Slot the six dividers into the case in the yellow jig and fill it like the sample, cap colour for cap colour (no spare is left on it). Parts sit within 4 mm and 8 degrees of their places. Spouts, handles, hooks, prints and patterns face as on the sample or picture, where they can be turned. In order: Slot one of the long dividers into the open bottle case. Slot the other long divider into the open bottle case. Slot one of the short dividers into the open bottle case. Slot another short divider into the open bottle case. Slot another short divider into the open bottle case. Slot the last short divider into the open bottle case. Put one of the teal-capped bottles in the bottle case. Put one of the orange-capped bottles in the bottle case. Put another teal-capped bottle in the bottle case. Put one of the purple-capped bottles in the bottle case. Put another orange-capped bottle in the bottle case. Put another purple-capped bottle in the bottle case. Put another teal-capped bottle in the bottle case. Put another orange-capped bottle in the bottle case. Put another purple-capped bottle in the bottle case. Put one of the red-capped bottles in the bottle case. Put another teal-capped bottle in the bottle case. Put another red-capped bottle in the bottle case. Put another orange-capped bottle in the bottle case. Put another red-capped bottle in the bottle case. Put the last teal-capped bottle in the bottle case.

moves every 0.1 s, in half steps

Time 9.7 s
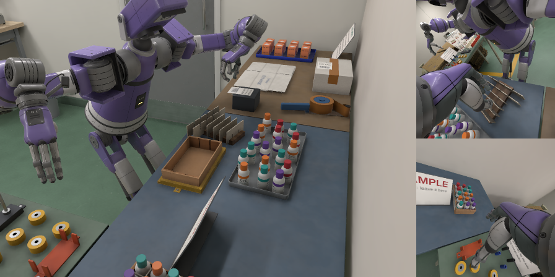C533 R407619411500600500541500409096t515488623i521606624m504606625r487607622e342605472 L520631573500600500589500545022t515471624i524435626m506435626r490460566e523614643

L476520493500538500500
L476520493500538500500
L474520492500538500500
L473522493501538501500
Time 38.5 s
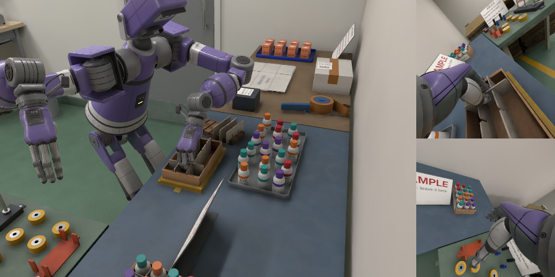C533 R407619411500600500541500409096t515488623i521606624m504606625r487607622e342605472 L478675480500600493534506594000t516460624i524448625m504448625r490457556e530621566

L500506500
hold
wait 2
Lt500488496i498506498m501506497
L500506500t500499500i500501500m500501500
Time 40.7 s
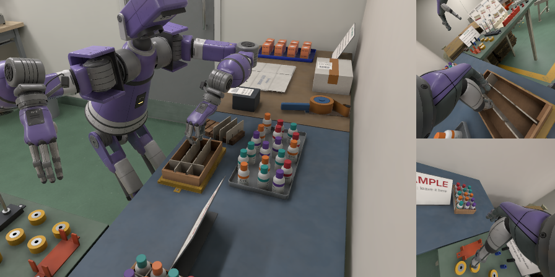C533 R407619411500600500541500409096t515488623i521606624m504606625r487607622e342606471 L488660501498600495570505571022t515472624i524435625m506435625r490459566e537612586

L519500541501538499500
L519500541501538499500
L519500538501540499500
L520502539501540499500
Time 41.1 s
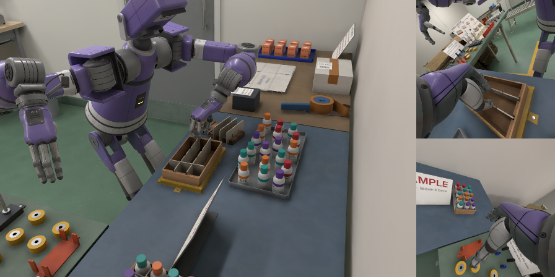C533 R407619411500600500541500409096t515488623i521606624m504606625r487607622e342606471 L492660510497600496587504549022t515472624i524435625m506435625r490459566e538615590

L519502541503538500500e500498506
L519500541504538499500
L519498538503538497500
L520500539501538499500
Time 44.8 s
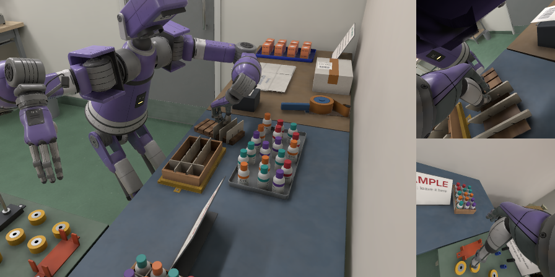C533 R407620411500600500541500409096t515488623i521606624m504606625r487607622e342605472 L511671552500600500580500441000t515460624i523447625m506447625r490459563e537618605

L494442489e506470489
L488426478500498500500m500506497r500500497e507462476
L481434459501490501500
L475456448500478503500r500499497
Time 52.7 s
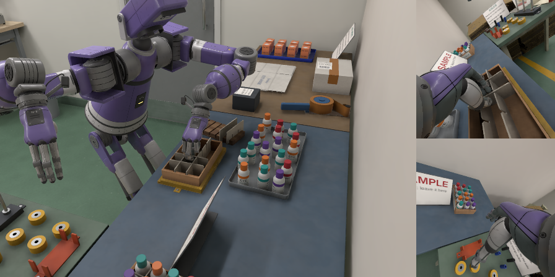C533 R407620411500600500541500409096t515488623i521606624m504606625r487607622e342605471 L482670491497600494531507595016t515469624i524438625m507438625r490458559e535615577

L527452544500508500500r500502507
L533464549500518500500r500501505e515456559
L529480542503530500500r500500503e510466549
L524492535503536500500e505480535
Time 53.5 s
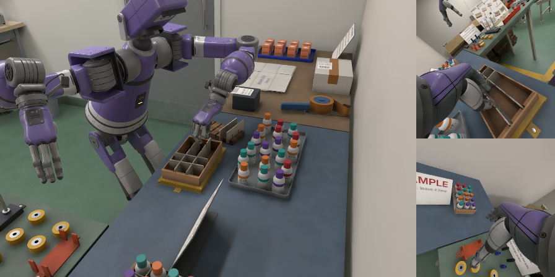C533 R407619411500600500541500409096t515488623i521606624m504606625r487607622e342606471 L492663506496600496565505576022t515472624i524434625m507435625r490459566e538608593

L520498531501540499500
L520498531503540500500
L519498529503538500500
L519498529501538499500e500502503
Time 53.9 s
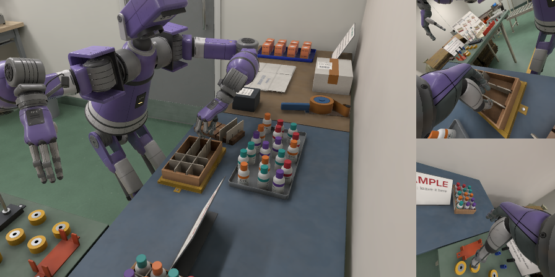C533 R407619411500600500541500409096t515488623i521606624m504606625r487607622e342606471 L496662514496600498586504551022t515472624i524434625m507435625r490459566e538611595

L519498529500538497500
L520498528501538499500
L519498529501538499500
L520498531501538499500
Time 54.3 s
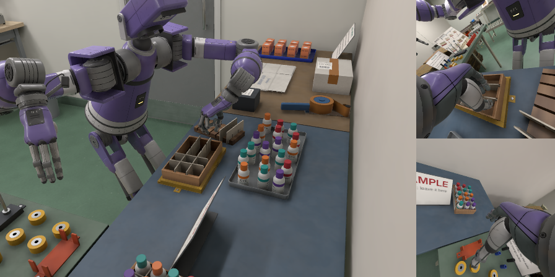C533 R407620411500600500541500409096t515488623i521606624m504606625r487607622e342605471 L500662520497600499597503525022t515472624i524434625m507435625r490459566e538612595

L520498531501538499500
L520498528501538499500e500494494
L520498528500538497500e500494494
L519498529500538497500e500496494
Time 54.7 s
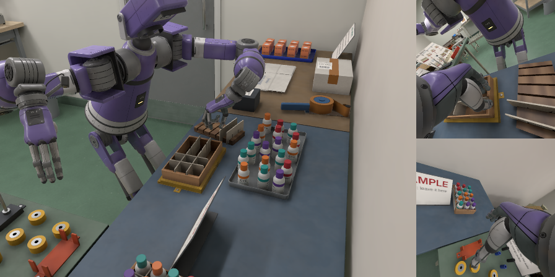C533 R407619411500600500541500409096t515488623i521606624m504606625r487607622e342605472 L505662527498600500600502498022t515472624i524434625m507435625r490459566e538611594

L520500531501538499500e500498494
L519498529501536499500e500496494
L519498529500538497500e500496497
L519498529500538497500e501492499
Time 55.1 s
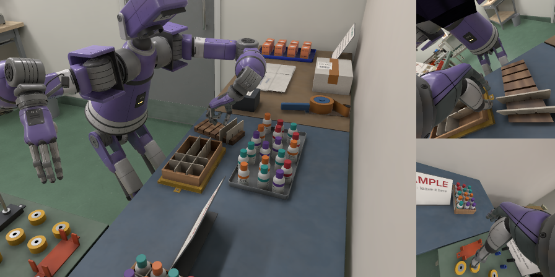C533 R407619411500600500541500409096t515488623i521606624m504606625r487607622e342605472 L509661533499600500595501470022t515472624i524434625m507435625r490459566e538611594

L519498529500538500500
L520498531500538500500
L523498534500536497500
L529506545500528497500
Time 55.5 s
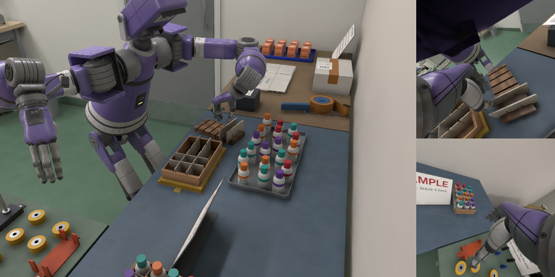C533 R407619411500600500541500409096t515488623i521606624m504606625r487607622e342606471 L513661540500600500584500446022t515472624i524434625m507435625r490459566e538610594

L533512552501520499500
L525522541
L512526520e499504516
L503518506500500500500
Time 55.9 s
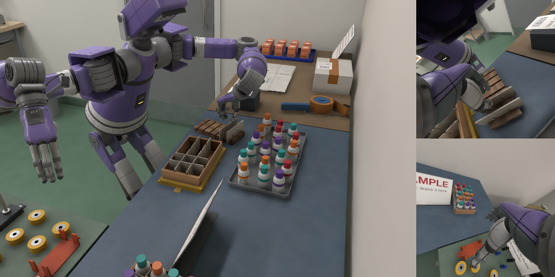C533 R407619411500600500541500409096t515488623i521606624m504606625r487607622e342606471 L518665547500600500581500441022t515472624i524434625m507435625r490459566e538611600

hold
hold
hold
L500510500t500495500i500505500m500504500
L501522499
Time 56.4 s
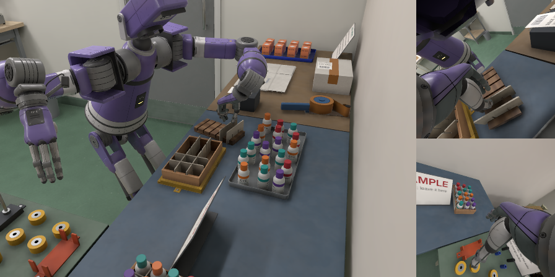C533 R407619411500600500541500409096t515488623i521606624m504606625r487607622e342605471 L518667547500600500580500441018t515470624i524437626m507436625r490459566e538611601

L501528499t500495500i500505500m500505500
L500526500t500495500i500506500m500505500
L500520500t500496500i500505500m500505500
L499514499t500496500i500506500m500505500
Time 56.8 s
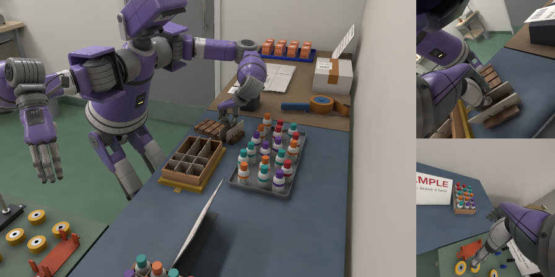C533 R407619411500600500541500409096t515488623i521606624m504606625r487607622e342605471 L518672547500600500581500441006t515464624i524443626m507443625r490459566e538614600

Lt500495500i500506500m500505500
L500504500i500506500m500505500
Lt500495500m500505500
Lt500496498i499503498m499501499
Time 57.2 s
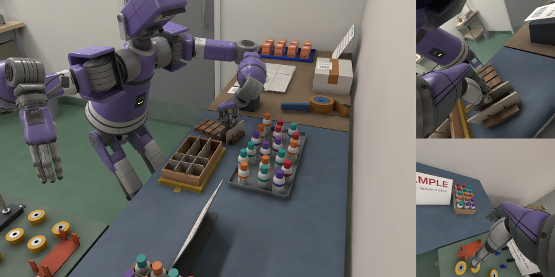C533 R406619411500600500541500409096t515488623i521606624m504606625r487607622e342605471 L518673547500600500580500441000t515462625i525447626m507447626r490459566e538615600

L500498500t501491496i498505497m499502498r500500498
L500496500t502486494i498506497m499504497r500500497
L500482500500502500500
L497466497t501488496r500500497
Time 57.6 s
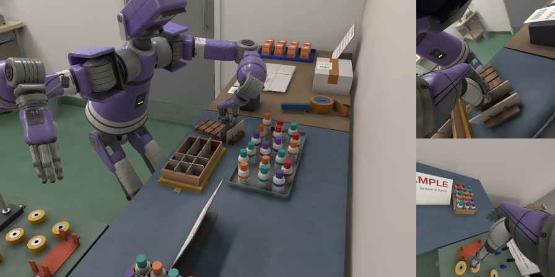C533 R407619411500600500541500409096t515488623i521606624m504606625r487607622e342605471 L518670547500600500580500440000t515460624i524447626m506447625r490459563e538614600

L487448482500498500500i498507497r500500497
L476440465500494500500e502470469
L473454459501482501500r500499497e501476470
L474474464501470501500e500490483
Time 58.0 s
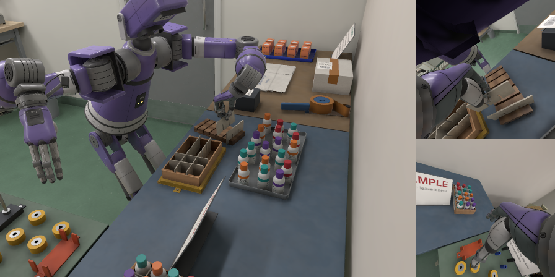C533 R406619410500600500541500409096t515488623i521606624m504606625r487607622e342605472 L513660540500600501585500448000t515460624i524448625m506447625r490459559e538609596

L478488468499462501500e500498497
L481492473497460503500t502489496r500499498e500500506
L483492475497460503500e500498508
L481494476499462501500
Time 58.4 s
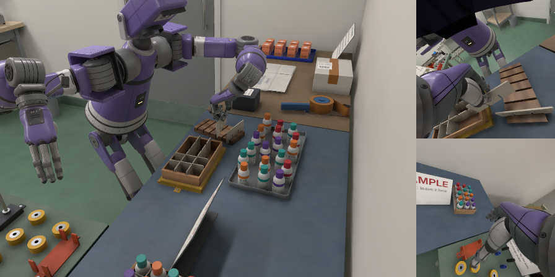C533 R407619411500600500541500409096t515488623i521606624m504606625r487607622e342605472 L509658534499600499597501474000t515460624i524448625m506447625r490458557e538609596

L483496475499460501500r500499499
L483496475499460501500
L483496475499460501500
L483494475497462503500
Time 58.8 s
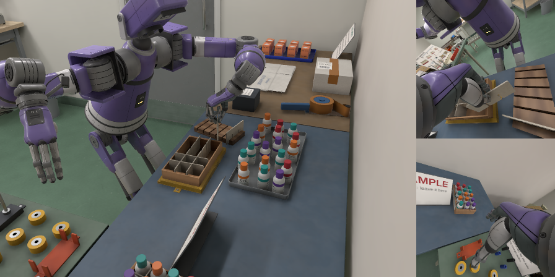C533 R407619411500600500541500409096t515488623i521606624m504606625r487607622e342605472 L505657529498600499600502503000t515460624i524447625m506447625r490457556e538609598

L481494476497462503500e500494514
L481496476499460501500e500492514
L483496475499460501500e500494514
L483494475497462503500e500494514
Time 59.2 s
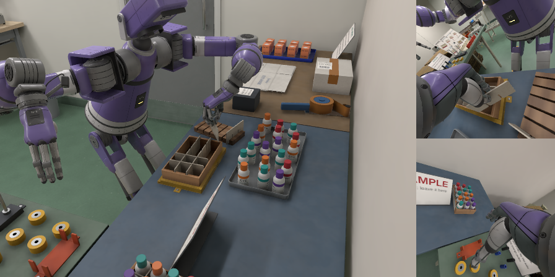C533 R406620411500600500541500409096t515488623i521606624m504606625r487607622e342605472 L501656523498600497595503532000t515460624i524447625m506447625r490457556e538608601

L481494476496462501500
L481494476497460500500
L481496476499460501500
L483496475499460501500
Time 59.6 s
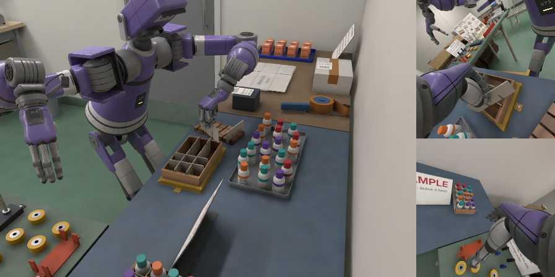C533 R406619411500600500541500409096t515488623i521606624m504606625r487607622e342606471 L497655518498600495582504557000t515460624i524447625m506447625r490457556e538606603

L483494475497462500500
L481494473497460500500
L480496475497460500500e500474494
L480494475497460500500
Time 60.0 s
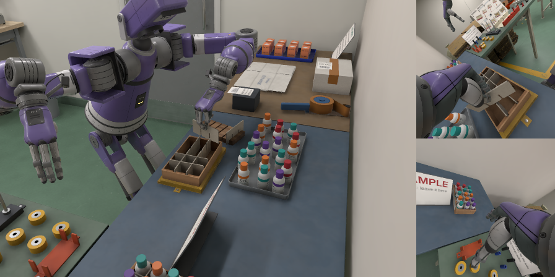C533 R407619411500600500541500409096t515488623i521606624m504606625r487607622e342605471 L494654512500600493562505578000t515460624i524447625m506447625r490457556e538603602

L480494475497460500500
L480498472499460501500
L473498462497466500500
L467504454497472500500
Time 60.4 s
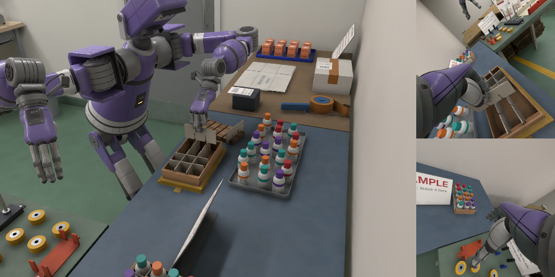C533 R407619411500600500541500409096t515488623i521606624m504606625r487607622e342605472 L489653505503600492540506591000t515460624i524447625m506447625r490457556e538599595

L474514464500484500500
L486522478
L494516492
L499506499
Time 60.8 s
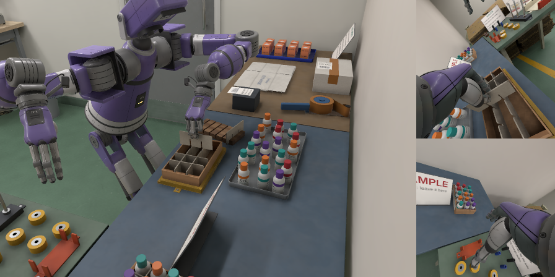C533 R407619411500600500541500409096t515488623i521606624m504606625r487607622e342605472 L486657501503600493535506593000t515460624i524447625m506447625r490457556e538601587

hold
hold
L499504501499498499500
L497508503497496497500e501500501
L496510504496494496500
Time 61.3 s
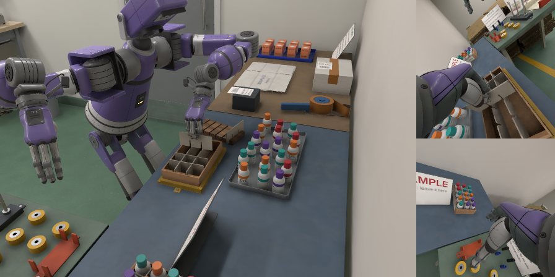C533 R407620411500600500541500409096t515488623i521606624m504606625r487607622e342605472 L485657501504600492534507594000t515460624i524447625m506447625r490457556e538602587

L496508501
L499510501499498499500
L503512500
L503512500
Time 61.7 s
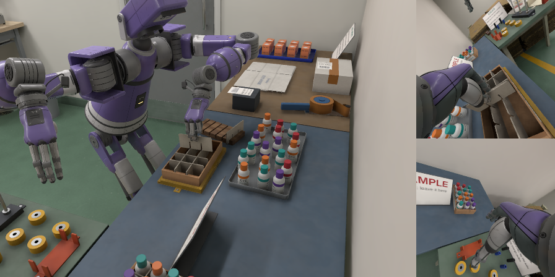C533 R406619411500600500541500409096t515488623i521606624m504606625r487607622e342606471 L485659502505599490532508594000t515460624i524447625m506447625r490457556e538603587

L500512500
L500512500
L497508500
L496504501m500506497
